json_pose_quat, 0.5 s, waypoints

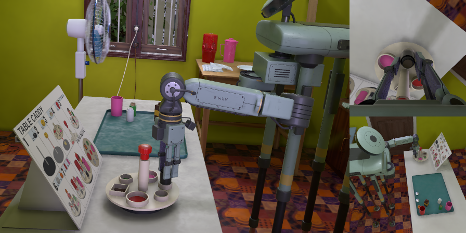R 556 380 897, 0 0 -100, -49 87 0, 37. Base. Camera 606 1415 1401, -6 -95 -31, -100 4 7
{"arm": {"position": [0.556, 0.380, 0.897], "rotation": [0.000, 0.252, -0.968, 0.000], "gripper": 0.037}, "base": [0.000, 0.000, 0.000]}

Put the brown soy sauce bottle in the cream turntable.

{"arm": {"position": [0.556, 0.377, 0.914], "rotation": [0.000, 0.256, -0.967, 0.000], "gripper": 0.044}}
